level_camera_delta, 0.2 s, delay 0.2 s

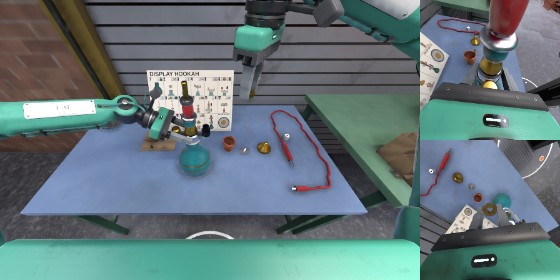R 92 168 309, 0 100 -1, -60 -1 -80, 31. L -72 355 348, 89 45 -5, -6 0 -100, 53. Base. Head 0 48. Camera 543, 0 74 67, 100 0 0

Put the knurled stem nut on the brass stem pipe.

R410462525500495501469 L499503501500500501490 B500500500
